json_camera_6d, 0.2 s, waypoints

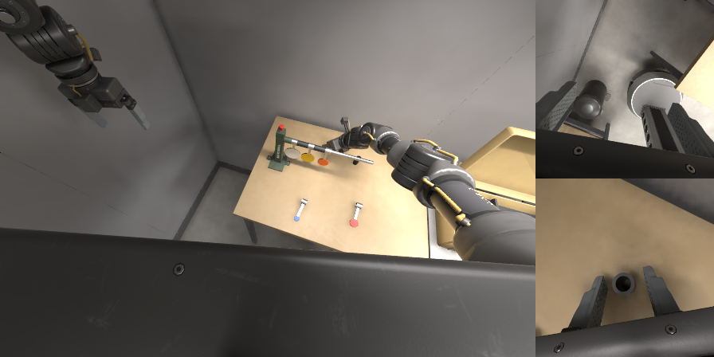R 295 -165 937, -25 -6 97, 90 -38 21, 44. L -386 -148 520, 0 48 88, 100 6 -3, 110. Camera 776, 0 -48 -88
{"right": {"position": [0.295, -0.165, 0.937], "rotation": [-0.358, -0.921, -0.155, 0.899, -0.385, 0.209], "gripper": 0.044}, "left": {"position": [-0.386, -0.148, 0.520], "rotation": [0.069, -0.878, 0.474, 0.998, 0.061, -0.033], "gripper": 0.110}}

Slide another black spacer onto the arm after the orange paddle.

{"right": {"position": [0.296, -0.164, 0.937], "rotation": [-0.358, -0.921, -0.154, 0.900, -0.384, 0.207], "gripper": 0.044}, "left": {"position": [-0.386, -0.148, 0.520], "rotation": [0.068, -0.878, 0.474, 0.998, 0.060, -0.033], "gripper": 0.110}}
